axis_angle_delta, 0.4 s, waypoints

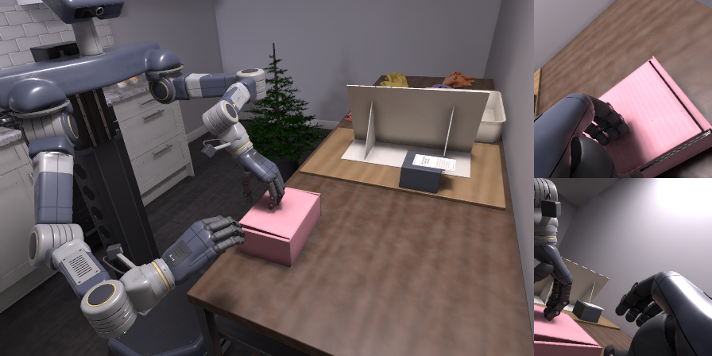R 608 -221 154, 18 84 -52, 37 43 82, 37, tips 15 21 124, 21 72 125, 3 73 125, -12 73 122, -27 75 109. L 561 -11 104, -8 0 -100, -99 -7 8, 46, tips 15 -16 124, 21 -77 125, 4 -77 125, -13 -78 122, -27 -80 109. Base. Camera 968 -622 587, -46 74 -49, 87 49 -8

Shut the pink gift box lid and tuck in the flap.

right position: 0.0 -0.1 0.0; gripper: 3.7; thumb: 0.0 0.0 0.0; index: -0.1 0.0 0.0; middle: 0.0 -0.1 0.0; ring: 0.0 0.0 0.0
left position: -0.1 0.0 -0.3; rotation: -0.08 1.00 0.00 1.3; gripper: 4.6; thumb: 0.0 0.0 0.0; index: 0.1 0.1 0.0; middle: 0.0 0.0 0.0; ring: 0.0 0.0 0.0; little: 0.0 0.0 0.0
base: 0.0 0.0 0.0
